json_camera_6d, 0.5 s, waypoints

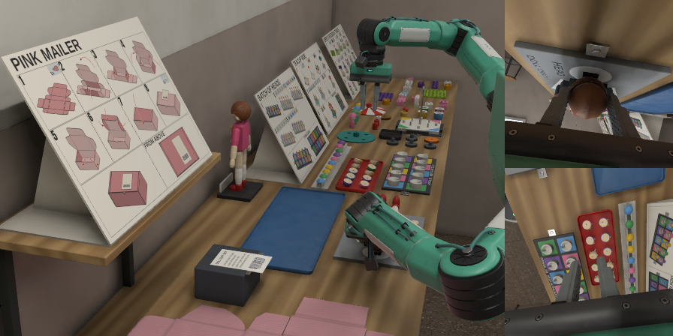R 331 -178 2009, 0 94 35, -95 -11 28, 23. L 287 168 1646, 24 35 90, -95 -12 30, 52. Base. Camera 773, 1 -94 -34
{"right": {"position": [0.331, -0.178, 2.009], "rotation": [-0.303, 0.335, -0.892, -0.953, -0.109, 0.283], "gripper": 0.023}, "left": {"position": [0.287, 0.168, 1.646], "rotation": [-0.212, 0.928, -0.307, -0.947, -0.118, 0.297], "gripper": 0.052}, "base": [0.000, 0.000, 0.000]}

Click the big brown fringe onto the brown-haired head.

{"right": {"position": [0.331, -0.178, 2.009], "rotation": [-0.303, 0.334, -0.892, -0.953, -0.109, 0.283], "gripper": 0.023}, "left": {"position": [0.289, 0.170, 1.652], "rotation": [-0.212, 0.928, -0.307, -0.947, -0.118, 0.297], "gripper": 0.042}, "base": [0.000, 0.000, 0.000]}
